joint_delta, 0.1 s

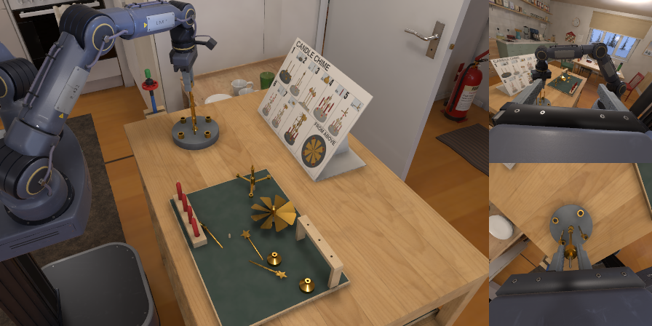R joints -40 61 -13 54 -7 78 -113, 544 51 200, 1 0 -100, -54 -84 0, 23. L joints -41 -33 -68 101 37 93 92, 286 295 459, 36 -93 -10, -92 -37 13, 110. Torso joints 577. Base. Camera 260 -1010 827, 30 68 -66, 91 -42 -1

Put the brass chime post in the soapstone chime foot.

R504503501516498480501497 L498501500501500500499500 B500500500
